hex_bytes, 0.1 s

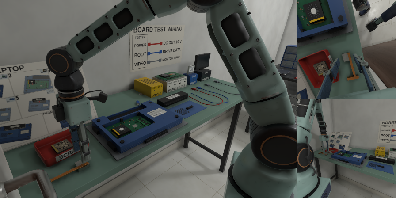R -199 383 445, 0 100 1, 65 1 -76, 54. Base. Camera 440, 1 42 91, 100 -3 0

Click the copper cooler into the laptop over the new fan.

7FF80180F8008008009C1800800800
